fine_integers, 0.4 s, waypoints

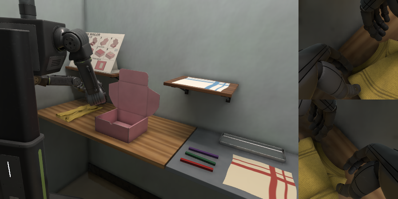R 545 -134 42, 6 9 -99, 99 -14 5, 28, tips 13 19 104, 18 59 105, 4 59 105, -11 60 102, -23 61 92. L 583 -39 41, -1 -11 -99, -83 55 -5, 28, tips 13 -19 105, 18 -60 105, 3 -60 105, -11 -60 102, -23 -61 92. Base. Camera -792 -672 528, 95 11 -29, 14 -99 7
54514,-13370,4241,-23526,-20408,-1615,2763,1287,1909,10412,1781,5937,10520,370,5927,10511,-1056,5982,10206,-2343,6122,9216,58283,-3899,4141,14500,-27168,1443,2846,1285,-1872,10462,1753,-5966,10538,324,-5990,10527,-1057,-6009,10231,-2313,-6148,9153,0,0,0

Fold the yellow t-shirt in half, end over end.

55298,-13473,3163,-23487,-20081,-1551,2738,1293,1898,10414,1778,5934,10520,373,5934,10508,-1053,5988,10203,-2338,6141,9216,58966,-4402,2989,14167,-27190,1256,2874,1275,-1893,10460,1755,-5960,10540,322,-5984,10530,-1059,-6003,10234,-2306,-6133,9153,9,15,0
